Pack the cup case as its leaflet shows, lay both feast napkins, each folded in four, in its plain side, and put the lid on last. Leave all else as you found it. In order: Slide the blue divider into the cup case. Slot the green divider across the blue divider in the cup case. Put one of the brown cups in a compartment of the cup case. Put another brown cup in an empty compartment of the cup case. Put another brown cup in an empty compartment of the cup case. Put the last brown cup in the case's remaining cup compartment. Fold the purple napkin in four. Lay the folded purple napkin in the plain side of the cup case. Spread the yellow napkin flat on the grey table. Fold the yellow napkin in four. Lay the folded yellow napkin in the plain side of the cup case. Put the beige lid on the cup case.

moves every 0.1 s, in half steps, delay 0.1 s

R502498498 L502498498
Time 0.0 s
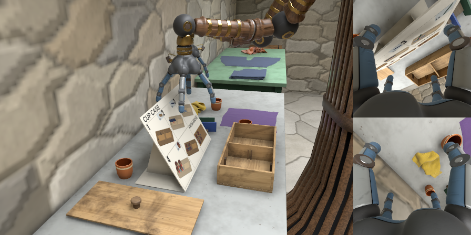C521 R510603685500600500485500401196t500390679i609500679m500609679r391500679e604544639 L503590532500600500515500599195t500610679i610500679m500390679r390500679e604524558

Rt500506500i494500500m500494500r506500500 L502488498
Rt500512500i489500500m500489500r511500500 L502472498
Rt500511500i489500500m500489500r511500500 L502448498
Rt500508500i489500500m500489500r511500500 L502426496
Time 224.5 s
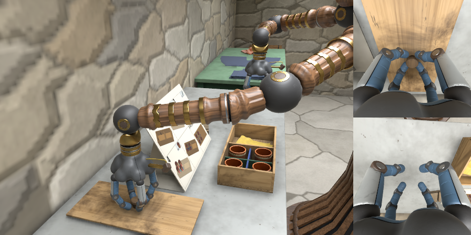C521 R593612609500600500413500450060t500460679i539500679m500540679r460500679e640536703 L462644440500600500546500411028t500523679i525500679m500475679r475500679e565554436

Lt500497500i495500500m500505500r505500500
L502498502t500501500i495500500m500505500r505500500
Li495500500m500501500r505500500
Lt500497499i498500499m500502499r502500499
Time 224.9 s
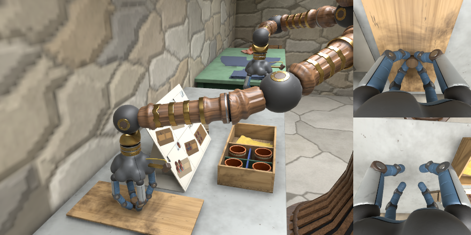C521 R593612609500600500413500450060t500460679i539500679m500540679r460500679e640536703 L462644440500600500546500411023t500522679i520500680m500480680r479500679e565554437

Lt500487494i486500492m500514492r514500492
Lt500479489i474500483m500527483r526500483
Lt500475484i466500476m500535476r534500476
hold
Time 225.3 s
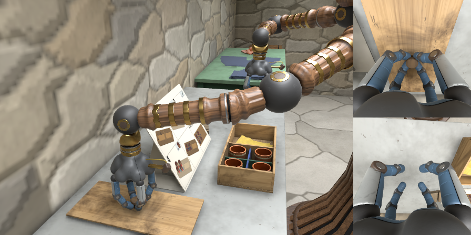C521 R593612609500600500413500450060t500460679i539500679m500540679r460500679e640536703 L462644440500600500546500411018t500519678i518500678m500481678r482500678e565554437

Li468501477r532501478
Lt500477486m500533477
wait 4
L504494499
hold
hold
L504492501
hold
L504490501
L504476501
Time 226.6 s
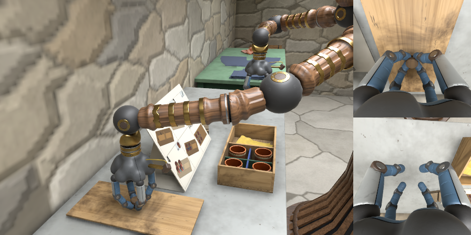C521 R593612609500600500413500450060t500460679i539500679m500540679r460500679e640536703 L462644440500600500546500411016t500518678i517500678m500482678r482500678e565554436

L504458501
L514432496e506470473
L527412492
L555422475
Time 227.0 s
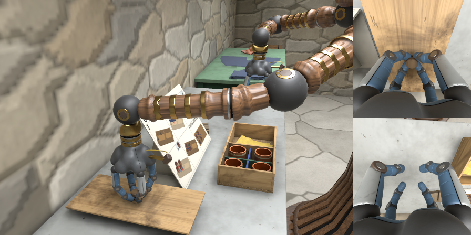C521 R593612609500600499413500450060t500460679i539500679m500540679r460500679e640536703 L463634439500600499546499411016t500518678i517500678m500482678r483500678e567551432

L584444465
L604460453e585510412
L614464450e594510415
L618468449e599510422
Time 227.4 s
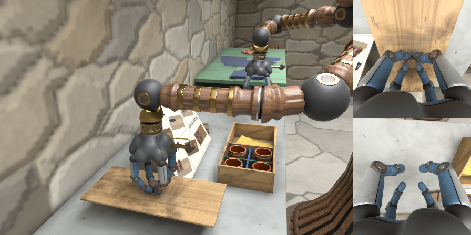C521 R593612609500600499413500450060t500460679i539500679m500540679r460500679e640536703 L481623431499600499546499411016t500518678i517500678m500482678r483500678e582550413

L620468449e601510432
L622468449e602506440
L622468449e605502445
L623468457502506498500e606502453
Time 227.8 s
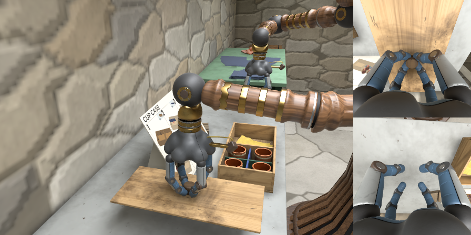C521 R593612609500600499413500450060t500460679i539500679m500540679r460500679e640536703 L507617420499600499546500411016t500518678i517500678m500482678r483500678e606552396

L625468470502514498500e607500459
L624470501502528498500e598498468
L617476536500546498500e585496477
L597482576500562498500e553496488
